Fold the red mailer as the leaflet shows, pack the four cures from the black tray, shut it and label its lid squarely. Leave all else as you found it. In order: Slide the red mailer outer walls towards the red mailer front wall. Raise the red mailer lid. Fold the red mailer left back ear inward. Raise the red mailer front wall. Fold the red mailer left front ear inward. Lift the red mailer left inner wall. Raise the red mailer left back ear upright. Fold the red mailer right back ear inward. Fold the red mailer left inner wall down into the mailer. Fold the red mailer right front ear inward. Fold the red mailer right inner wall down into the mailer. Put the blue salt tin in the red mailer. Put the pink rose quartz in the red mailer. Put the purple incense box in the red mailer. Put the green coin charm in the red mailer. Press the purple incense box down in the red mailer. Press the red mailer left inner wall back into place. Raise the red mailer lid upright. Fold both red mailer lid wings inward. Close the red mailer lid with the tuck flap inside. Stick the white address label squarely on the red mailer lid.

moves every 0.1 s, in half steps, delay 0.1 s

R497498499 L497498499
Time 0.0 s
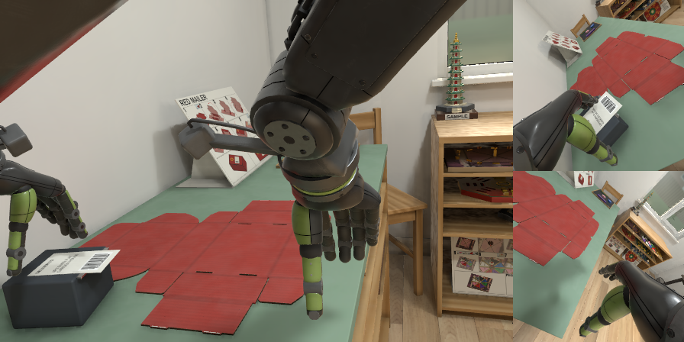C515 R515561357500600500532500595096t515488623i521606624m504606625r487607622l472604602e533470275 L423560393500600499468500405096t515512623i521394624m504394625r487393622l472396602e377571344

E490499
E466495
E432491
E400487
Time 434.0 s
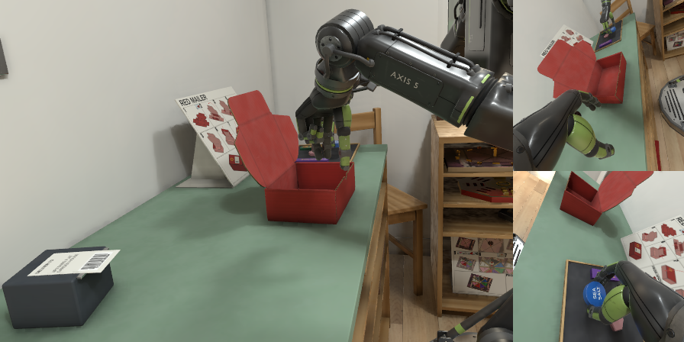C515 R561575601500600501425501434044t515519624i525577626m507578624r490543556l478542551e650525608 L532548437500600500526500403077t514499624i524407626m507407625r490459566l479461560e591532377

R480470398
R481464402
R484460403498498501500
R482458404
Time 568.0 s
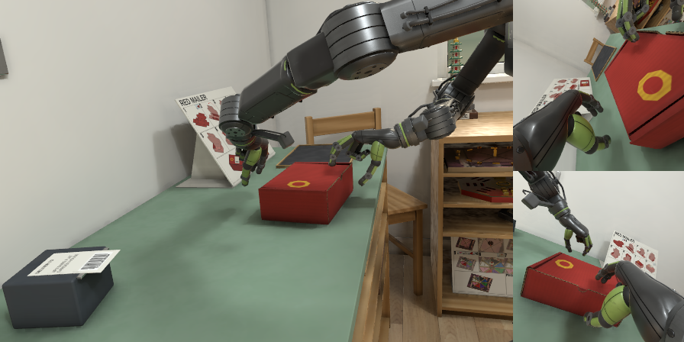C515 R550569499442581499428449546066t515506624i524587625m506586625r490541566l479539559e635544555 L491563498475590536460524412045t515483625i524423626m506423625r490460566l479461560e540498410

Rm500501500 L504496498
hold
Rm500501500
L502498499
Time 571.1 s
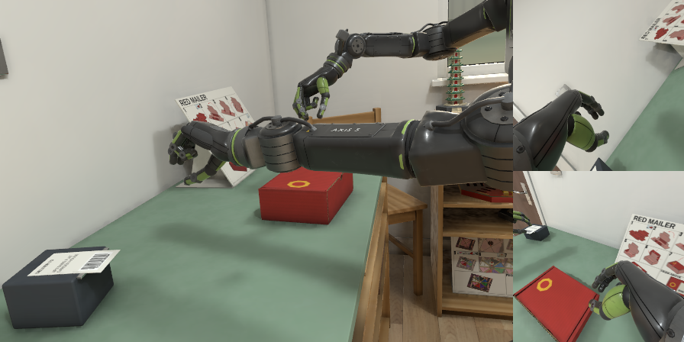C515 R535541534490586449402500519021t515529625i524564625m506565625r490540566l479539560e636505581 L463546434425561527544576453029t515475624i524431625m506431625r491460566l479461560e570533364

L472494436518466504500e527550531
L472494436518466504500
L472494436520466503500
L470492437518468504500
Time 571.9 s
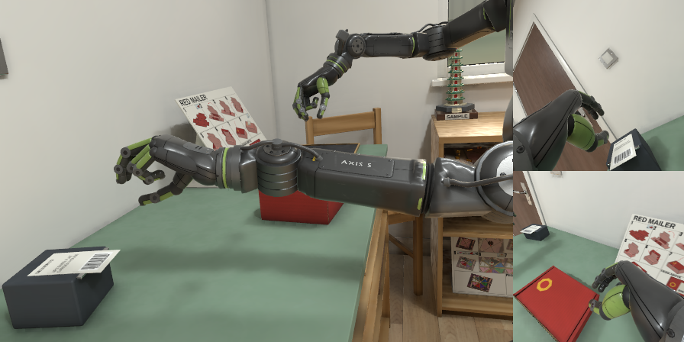C515 R535541534490586449402500519021t515529625i524564625m506565625r490540566l479539560e636505581 L451545407416554506553584496029t515475624i524431625m506431625r491460566l479461560e577549382

hold
hold
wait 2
L503496501
L503494501
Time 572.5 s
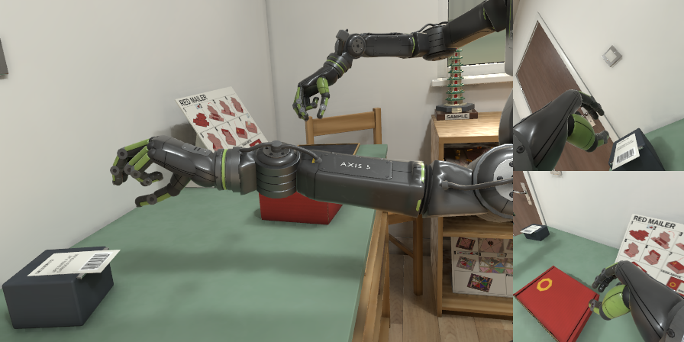C515 R535541534490586449402500519021t515529625i524564625m506565625r490540566l479539560e636505581 L451545407415553505553585497029t515475624i524431625m506431625r491460566l479461560e578550383

hold
hold
hold
R502502499 L502502499
R502514499e497512499 L502514499e496514497
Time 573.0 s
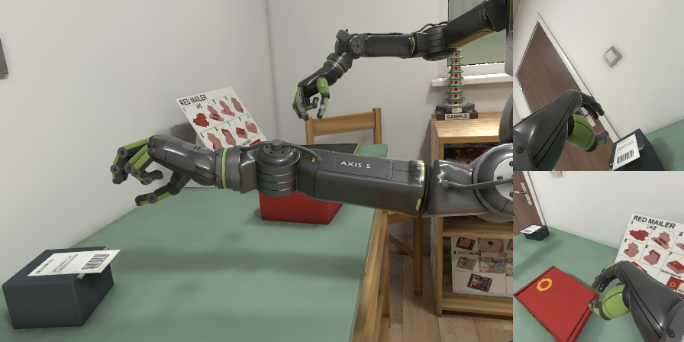C515 R535541534490586449402500519021t515529625i524564625m506565625r490540566l479539560e636505581 L451545407415553505553585497029t515475624i524431625m506431625r491460566l479461560e578550383

R502532499e497530499 L503532501e495530496
R504546500e497544499 L503546501e500544504
R504550498e499548498 L502548499e500548513
R502548499e497546499 L502548499e501546511
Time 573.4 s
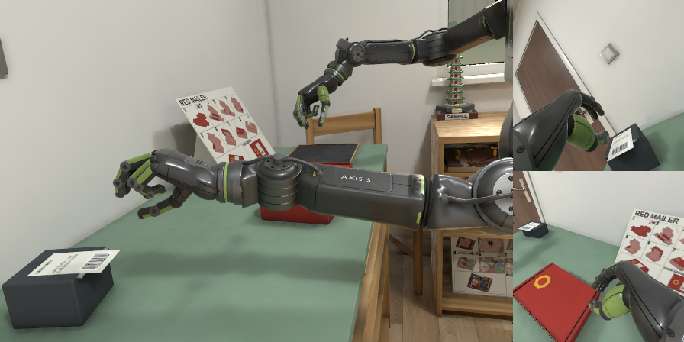C515 R535549534490586449402500519021t515529625i524564625m506565625r490540566l479539560e636513581 L451553407415553505553585497029t515475624i524431625m506431625r491460566l479461560e578558384

R500540500e497542499 L502540499e499542503
R502536499e497540499 L502536499e497540499
R502530499e497540499 L502530499e495536491
R503516501e498528501 L502516499e494524488
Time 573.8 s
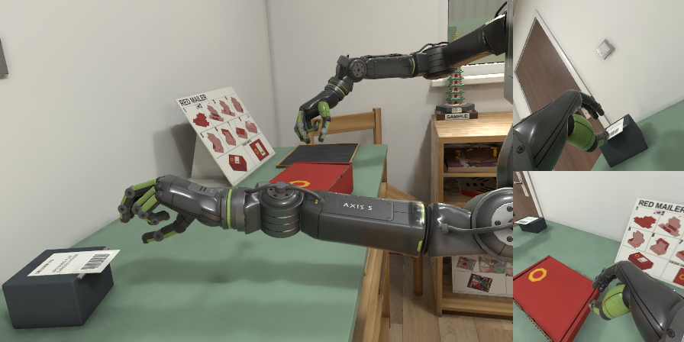C515 R535560534490586449402500519021t515529625i524564625m506565625r490540566l479539560e636522581 L451563407415553505553585497029t515475624i524431625m506431625r491460566l479461560e578567383

Le495508494
hold
hold
hold
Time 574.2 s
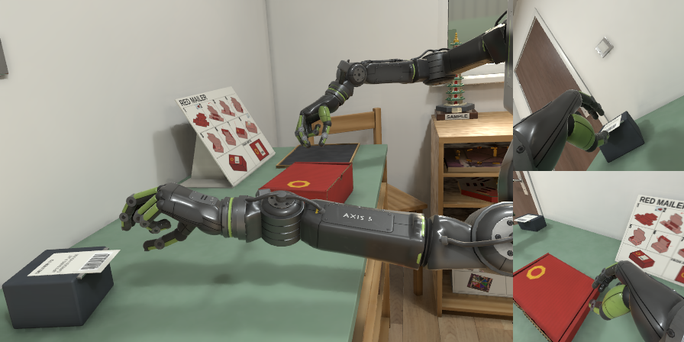C515 R535560534490586449402500519021t515529625i524564625m506565625r490540566l479539560e636523581 L451563407415553505553585497029t515475624i524431625m506431625r491460566l479461560e577568382

L487512489
L473526478
L462528479
L457524486500498500500
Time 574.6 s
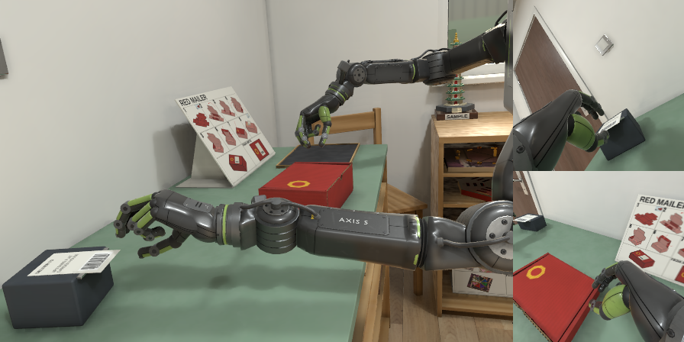C515 R535560534490586449402500519021t515529625i524564625m506565625r490540566l479539560e636523581 L447567404415553505553585497029t515475624i524431625m506431625r491460566l479461560e574568390

R502498499 L452516493
L453508500
L472500503
L492498502
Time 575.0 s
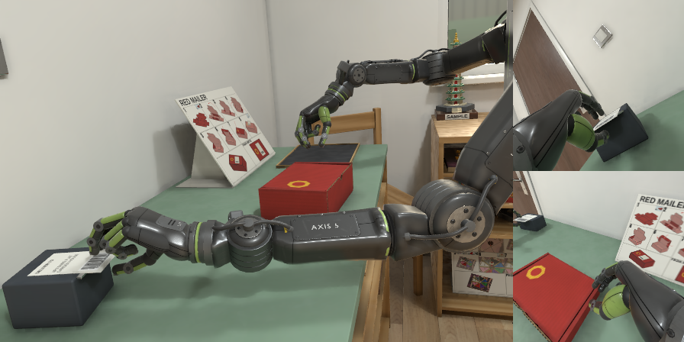C515 R535560534490586449402500519021t515529625i524564625m506565625r490540566l479539560e636523581 L437571403415553505553585498029t515475624i524431625m506431625r491460566l479461560e565563402

hold
hold
L504500498t500496500i500504500m500505500
L504502498
